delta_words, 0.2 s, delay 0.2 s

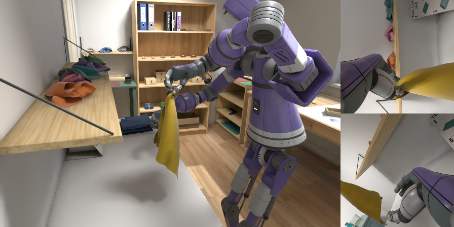R -26 440 1112, 34 9 -94, -94 1 -34, 46, tips 15 16 125, 21 77 125, 4 77 126, -13 78 122. L 5 224 873, -36 54 -76, 93 17 -32, 0, tips 16 -39 125, 21 -52 126, 5 -44 123, -13 -47 121. Base. Camera 1460, 1 33 94, 100 -2 0

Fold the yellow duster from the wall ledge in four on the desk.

R right 0 close 1t500500500i500500500m500500500r500500500 L right 1 away 7 cw 11t504463481i497523489m500507496r500499500
